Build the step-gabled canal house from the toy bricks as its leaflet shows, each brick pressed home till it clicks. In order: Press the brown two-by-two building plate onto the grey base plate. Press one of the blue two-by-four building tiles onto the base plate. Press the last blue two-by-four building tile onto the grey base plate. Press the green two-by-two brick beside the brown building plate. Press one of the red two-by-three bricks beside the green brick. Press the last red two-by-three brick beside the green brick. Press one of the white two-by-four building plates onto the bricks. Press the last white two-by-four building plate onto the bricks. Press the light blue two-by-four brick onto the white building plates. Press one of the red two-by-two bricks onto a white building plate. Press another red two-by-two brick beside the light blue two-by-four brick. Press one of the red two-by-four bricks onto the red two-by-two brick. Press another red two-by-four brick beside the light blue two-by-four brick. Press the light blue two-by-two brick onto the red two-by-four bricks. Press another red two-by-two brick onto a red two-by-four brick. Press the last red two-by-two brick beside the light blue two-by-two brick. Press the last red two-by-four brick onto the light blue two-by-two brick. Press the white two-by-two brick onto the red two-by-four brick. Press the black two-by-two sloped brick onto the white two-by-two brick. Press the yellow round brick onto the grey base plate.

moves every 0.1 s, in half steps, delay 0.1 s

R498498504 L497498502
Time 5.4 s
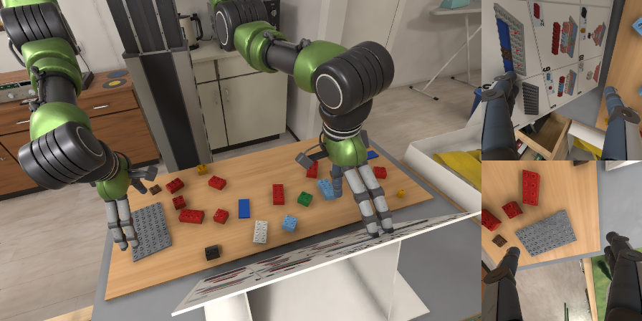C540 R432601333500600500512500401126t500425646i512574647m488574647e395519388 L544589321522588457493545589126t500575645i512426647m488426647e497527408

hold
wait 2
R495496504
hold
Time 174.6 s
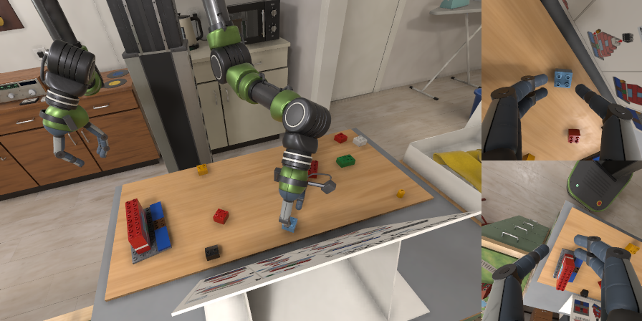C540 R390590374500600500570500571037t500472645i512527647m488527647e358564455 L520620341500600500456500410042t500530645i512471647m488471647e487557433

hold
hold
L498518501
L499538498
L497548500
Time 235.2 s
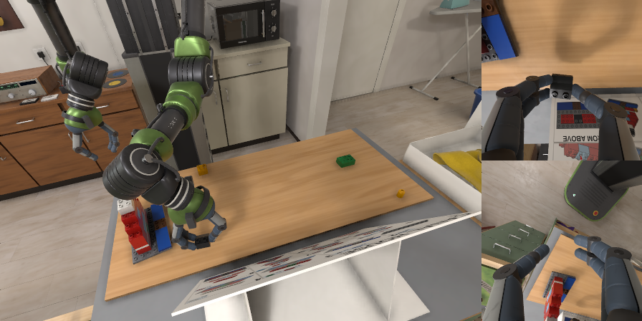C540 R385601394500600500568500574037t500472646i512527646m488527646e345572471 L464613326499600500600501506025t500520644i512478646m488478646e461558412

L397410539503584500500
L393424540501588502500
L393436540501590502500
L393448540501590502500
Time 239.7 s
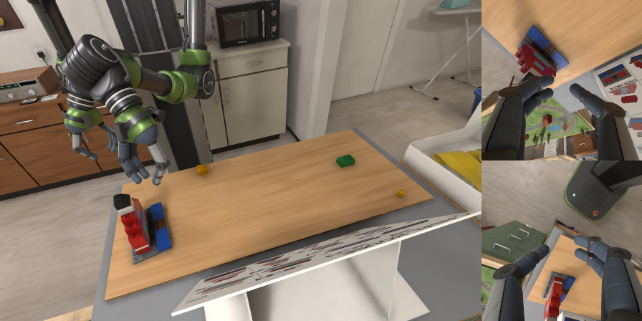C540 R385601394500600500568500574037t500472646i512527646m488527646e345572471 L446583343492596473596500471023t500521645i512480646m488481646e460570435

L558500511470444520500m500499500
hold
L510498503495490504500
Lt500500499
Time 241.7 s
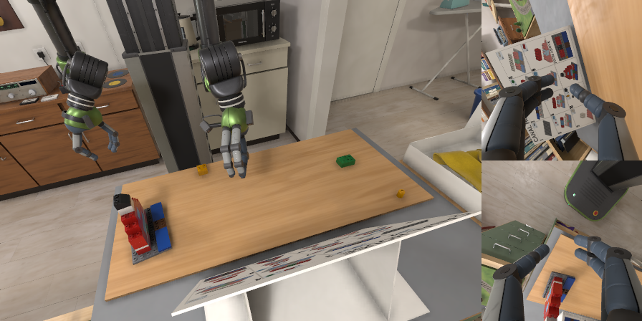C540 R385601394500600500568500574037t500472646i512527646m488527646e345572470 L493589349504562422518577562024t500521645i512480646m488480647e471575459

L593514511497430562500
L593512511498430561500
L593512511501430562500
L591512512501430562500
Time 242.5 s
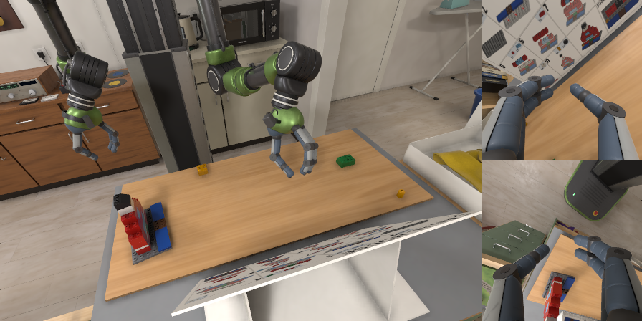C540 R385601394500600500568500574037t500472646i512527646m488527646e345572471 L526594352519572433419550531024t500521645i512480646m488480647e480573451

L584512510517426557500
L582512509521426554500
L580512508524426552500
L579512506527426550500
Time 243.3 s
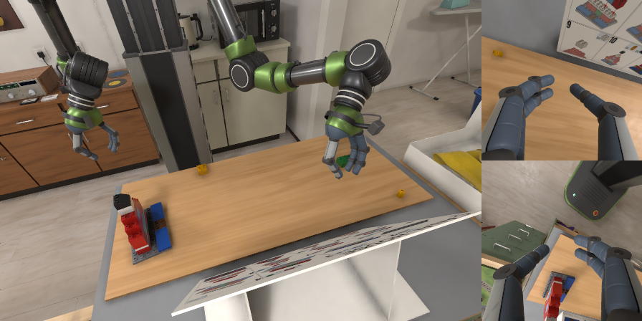C540 R385601394500600500568500574037t500472646i512527646m488527646e345572471 L557600355508596475417492445024t500521645i512480646m488480647e504564435

L584518510525416531500
L587520510524414525500
L590522510518410517500
L592524509513408510500
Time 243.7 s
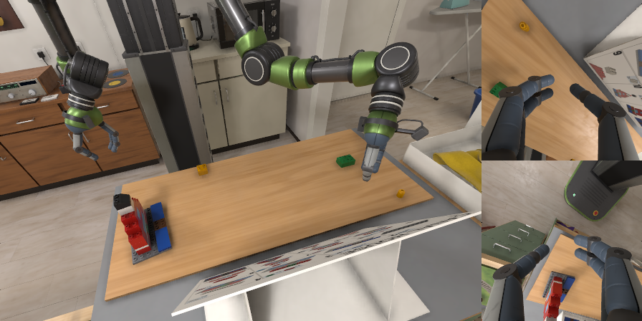C540 R385601394500600500568500574037t500472646i512527646m488527646e345572471 L572604357499600491457492410024t500521645i512480646m488480647e513558431

L593528511511406504500
L593530511510406503500
L590538510508410501500
L584542510506416498500
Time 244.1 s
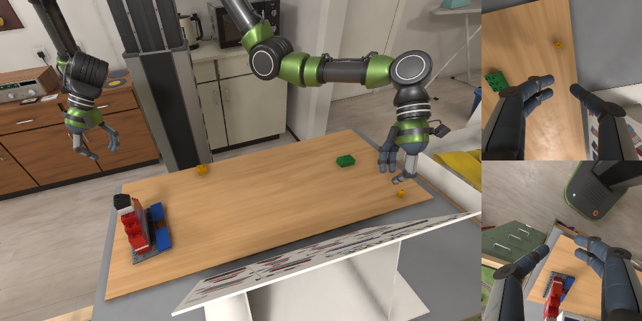C540 R385601394500600500568500574037t500472646i512527646m488527646e345572471 L589610359498600497512498401024t500521645i512480646m488480647e518554429

L569546509505434496500
L548544507505454496500
L526534505504474495500
L508518504502488496500
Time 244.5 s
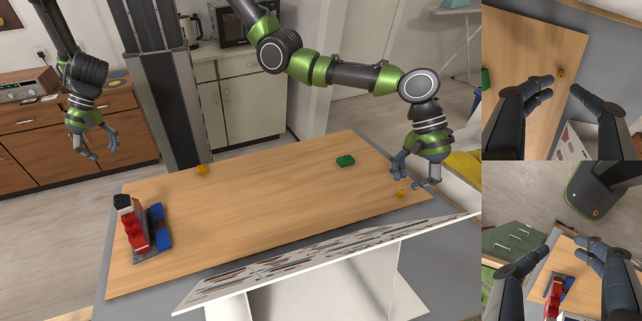C540 R385601394500600500568500574037t500472646i512527646m488527646e345572471 L599617360499600500542500409024t500521645i512480646m488480647e522550427

hold
hold
hold
hold
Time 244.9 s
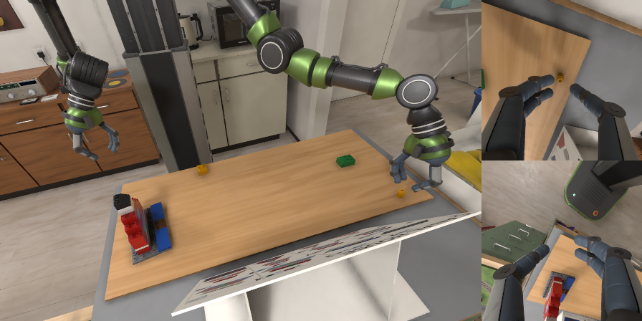C540 R385601394500600500568500574037t500472646i512527646m488527646e345572471 L599619360500600500545500411024t500521645i512480646m488480647e523549426

hold
hold
L496496501
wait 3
L498500501
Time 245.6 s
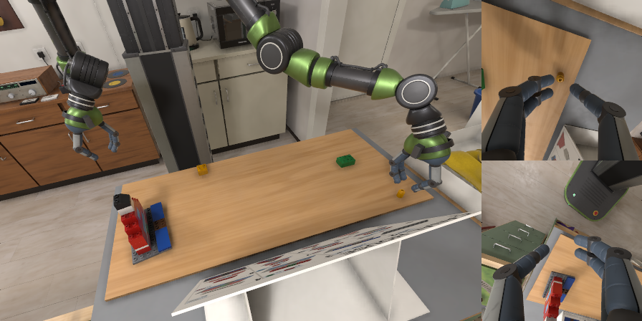C540 R385601394500600500568500574037t500472646i512527646m488527646e345572471 L599619360500600500545500411024t500521645i512480646m488480647e522549426

L498518501
L497536502t500497500i500504500m500504500
L497546502t500496500i500505500m500505500
L497542502
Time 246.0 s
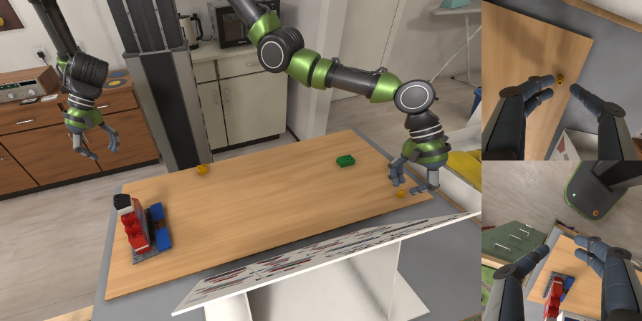C540 R385601394500600500568500574037t500472646i512527646m488527646e345572471 L599624360500600500545500411019t500519645i512483647m488482647e523548426

L498526501t500496500i500505500m500505500
Lt500496500i500505500m500505500
Lt500496500i500505500m500505500
Lt500496500i500505500m500505500
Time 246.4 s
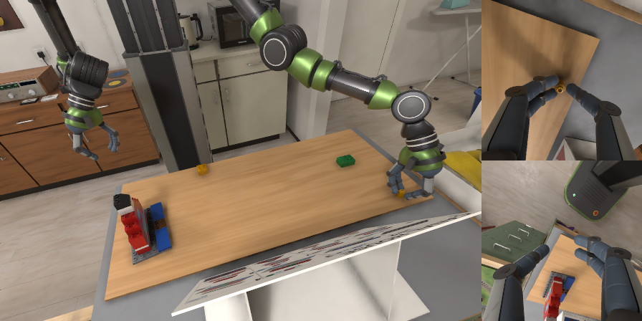C540 R385601394500600500568500574037t500472646i512527646m488527646e345572471 L599628360500600500545500411010t500515645i512488647m488488647e524547425

Lt500501500i500505500m500505500
Lt500499499i500501499m500501499
Lt500495498i500503498m500503498
Lt500491497i500504498m500504498
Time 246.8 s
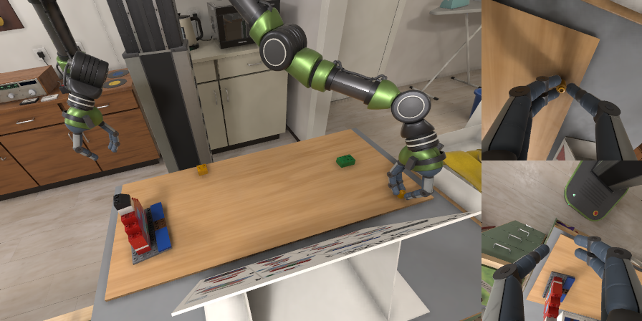C540 R385601394500600500568500574037t500472646i512527646m488527646e345572471 L599628360500600500545500411008t500515645i512490647m488490647e524547425

Lt500491497i500505498m500505498
L496494501i500506498m500506498
L484484499500502500500
L468474497500504500500
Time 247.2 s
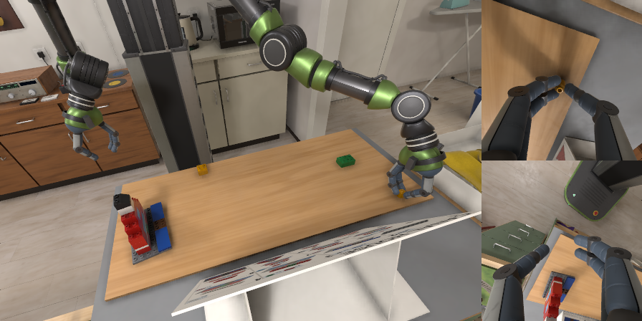C540 R385601394500600500568500574037t500472646i512527646m488527646e345572471 L599627359500600500545500411005t500512645i512490646m488490646e524548425

L441470491498510501500
L412472486498514501500
L387476479498520501500
L376480478498522501500
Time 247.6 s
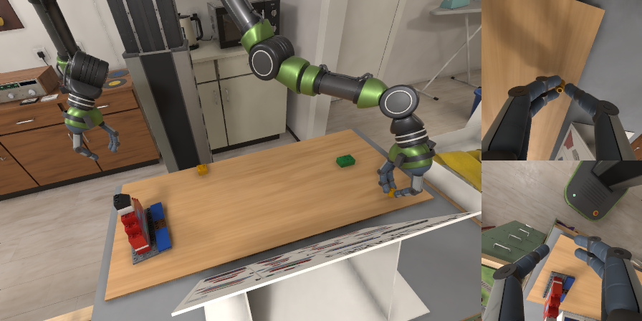C540 R385601394500600500568500574037t500472646i512527646m488527646e345572471 L588623357500600499540500408005t500512645i512490646m488490646e517554428

L369484475498524501500
L368488476500526503500
L366488475500528503500
L368490476498528501500
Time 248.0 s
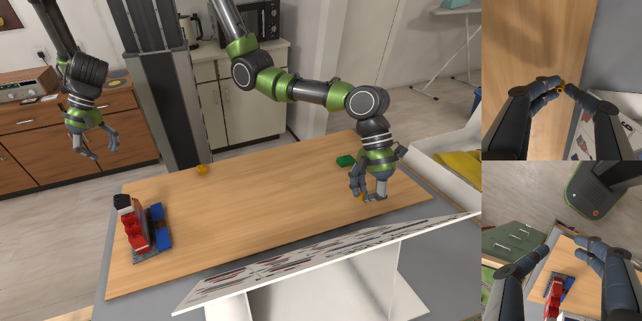C540 R385601394500600500568500574037t500472646i512527646m488527646e345572471 L566620353499600499526499403005t500512645i512490646m488490646e503563432

L366490475498528501500
L368492476498528501500
L366492475498530501500
L368494476498530501500
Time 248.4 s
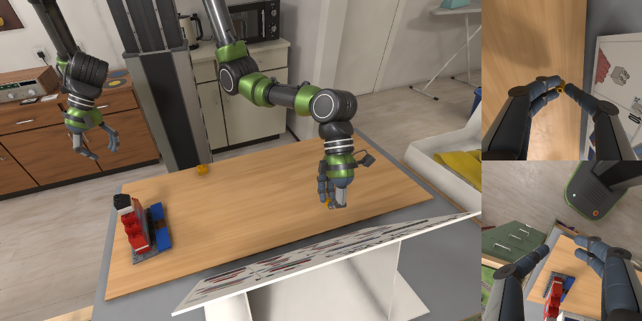C540 R385601394500600500568500574037t500472646i512527646m488527646e345572471 L542619348499600498509498400005t500512645i512490646m488490646e492568436

L368494476498532501500
L368496476500532503500
L368496473498532501500m500507497
L366496475497532502500
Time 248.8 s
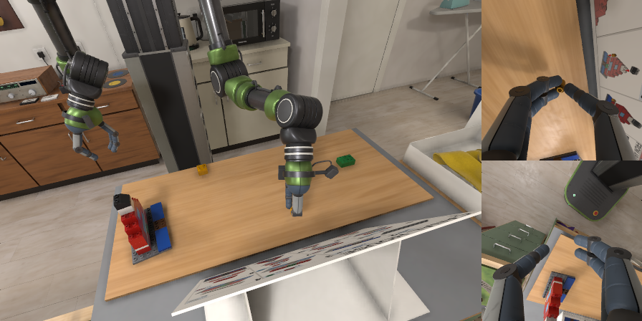C540 R385601394500600500568500574037t500472646i512527646m488527646e345572471 L516618343498600498487498401005t500512645i512492646m488489647e483571439

L368496476497534502500
L368496476497534502500
L368498476498534501500
L368500476498532501500
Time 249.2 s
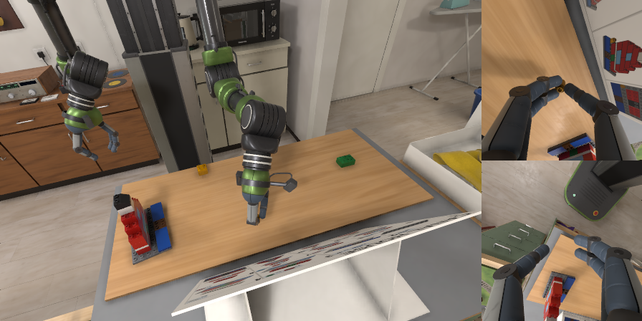C540 R385601394500600500568500574037t500472646i512527646m488527646e345572471 L496618338497600497469496405004t500512645i512492646m488489646e479571439

L368500476498532501500
L369500475498532501500
L369500475497532502500
L369500475497532502500
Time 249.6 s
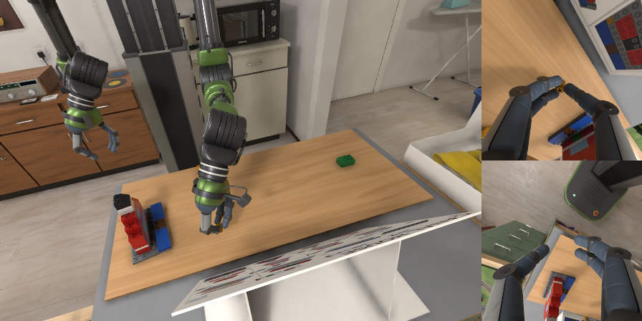C540 R385601394500600500568500574037t500472646i512527646m488527646e345572471 L473618334497600497451496413004t500512645i512492646m488489646e474571437

L368502476497532502500
L370504477497530500500
L379506478497528500500
L394508482498524501500
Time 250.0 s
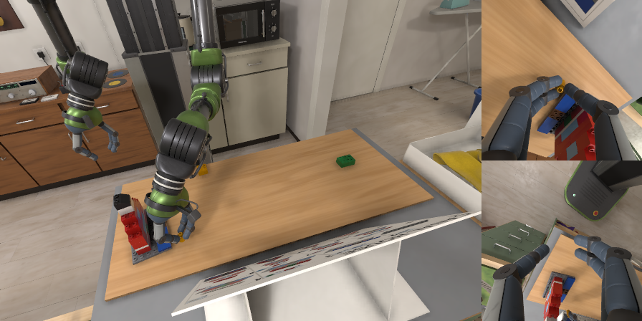C540 R385601394500600500568500574037t500472646i512527646m488527646e345572471 L450619329496600496436495424004t500512645i512492646m488489646e469569432

L419510485497518502500
L447514492498512501500
L473510497498506501500
L490506500
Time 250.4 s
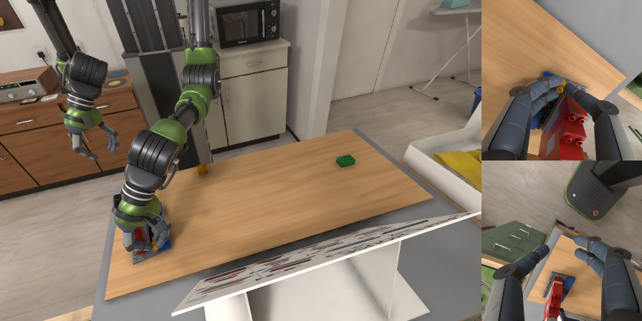C540 R385601394500600500568500574037t500472646i512527646m488527646e345572471 L436622326496600496428494431004t500512645i512492646m488489646e464567426

hold
hold
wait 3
L502500503
hold
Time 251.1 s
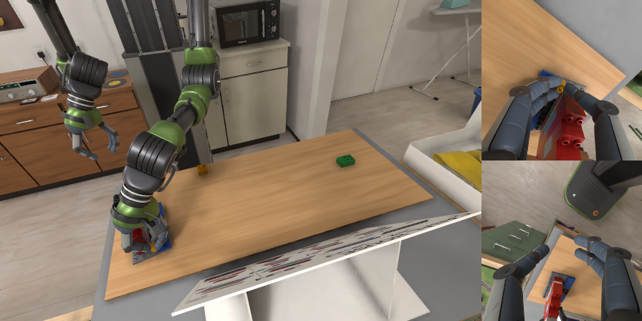C540 R385601394500600500568500574037t500472646i512527646m488527646e345572471 L436622326495600496428493431004t500512645i512492646m488489646e464567426

hold
L501498502
hold
Li500503499m500508497
L498500501502500499500
L490504500510500487500
L483510498519500478500
